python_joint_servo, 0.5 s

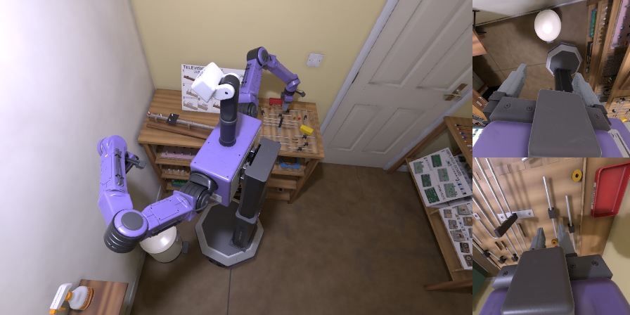R joints 153 57 -102 93 67 -57 -144, -55 -693 105, 0 1 -100, 37 -93 -1, 29. L joints 170 53 27 126 -24 -95 74, 380 250 323, 0 0 -100, 0 -100 0, 94. Torso joints 784. Base. Camera -184 538 1233, 19 -52 -83, -91 -41 6
right.servo_j([2.674, 0.991, -1.775, 1.621, 1.173, -1.000, -2.522])
right.gripper.move(0.029)
left.servo_j([2.962, 0.928, 0.477, 2.205, -0.417, -1.654, 1.284])
left.gripper.move(0.094)
torso.move(0.784)
base.move(0.000, 0.000, 0.000)

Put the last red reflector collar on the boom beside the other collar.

right.servo_j([2.587, 1.468, -2.016, 1.113, 1.580, -1.313, -2.341])
left.servo_j([2.960, 0.926, 0.477, 2.202, -0.416, -1.655, 1.283])
